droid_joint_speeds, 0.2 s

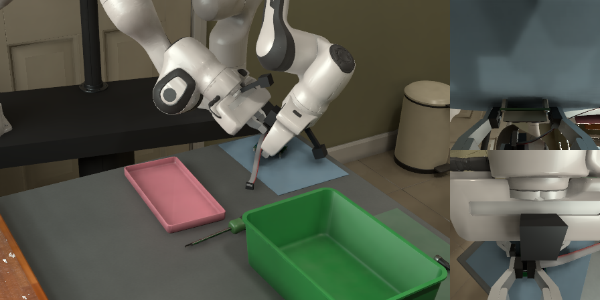R joints 71 51 -23 97 -5 -20 -155, 537 280 55, 58 60 -56, 72 -69 0, 5. L joints -31 26 33 120 9 58 -138, 567 293 17, -34 -36 -87, 72 -69 0, 60. Camera 1922 -332 799, -83 31 -47, 33 94 3

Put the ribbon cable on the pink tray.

[0.02, -0.07, -0.02, 0.12, -0.01, -0.06, 0.00, 1.00, -0.03, -0.04, 0.00, -0.10, 0.00, 0.14, -0.01, 0.25]
